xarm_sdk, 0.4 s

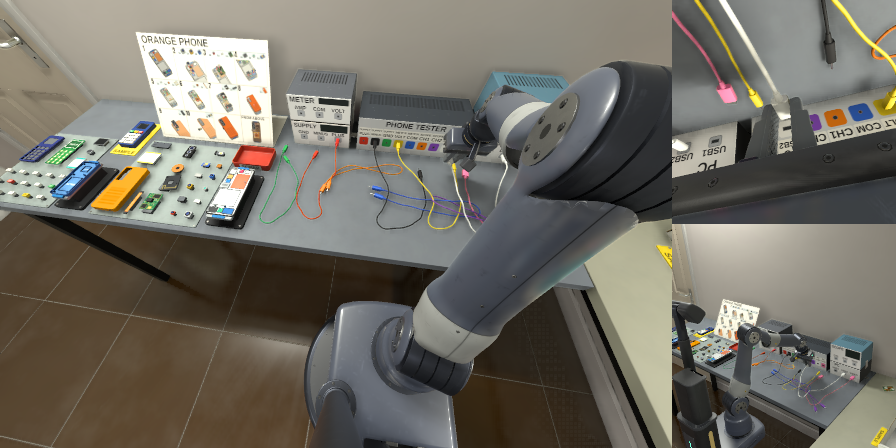R 569 -107 902, 42 2 -91, -4 100 0, 15. Base. Camera 10 162 1355, 53 7 -84, 13 -99 0
arm.set_servo_cartesian([569.4, -107.0, 901.7, 179.8, 24.8, -178.0])
arm.set_gripper_position(120)
base.move(0.0, 0.0, 0.0)

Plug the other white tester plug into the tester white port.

arm.set_servo_cartesian([620.6, -115.9, 877.4, 180.1, 25.4, -180.3])
arm.set_gripper_position(4)
base.move(0.1, 0.0, 0.0)
